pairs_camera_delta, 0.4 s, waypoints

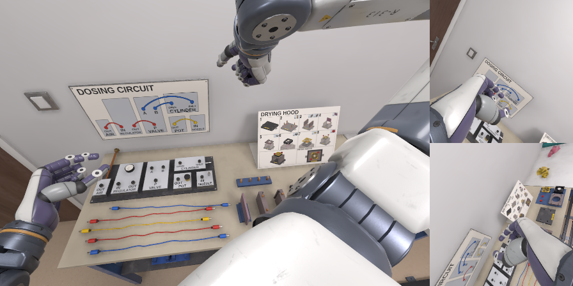R 33 -175 396, -56 -5 83, 83 -1 56, 13, tips 15 27 124, 16 67 125, 6 43 74, -10 40 66, -21 39 59. L -246 42 369, 60 -42 69, 77 53 -35, 14, tips 15 -27 124, 15 -67 126, 6 -43 75, -10 -40 66, -22 -39 59. Base. Head -43 46. Camera 767, 0 -70 -72

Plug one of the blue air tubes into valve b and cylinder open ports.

R: position x=+1 y=+0 z=-1 rotation rx=+0.0 ry=+0.2 rz=+0.1 thumb thumb_x=+0 thumb_y=-1 thumb_z=+0 index index_x=+0 index_y=+1 index_z=+0 middle middle_x=+0 middle_y=+0 middle_z=+0 ring ring_x=+0 ring_y=+0 ring_z=+0 little little_x=+0 little_y=+0 little_z=+0 | L: position x=+1 y=+0 z=-1 grip=+1 thumb thumb_x=+0 thumb_y=+1 thumb_z=+0 index index_x=+0 index_y=+0 index_z=+0 middle middle_x=+0 middle_y=+0 middle_z=+0 little little_x=+0 little_y=+0 little_z=+0 | base forward=+63 left=+85 turn_left=-14.0
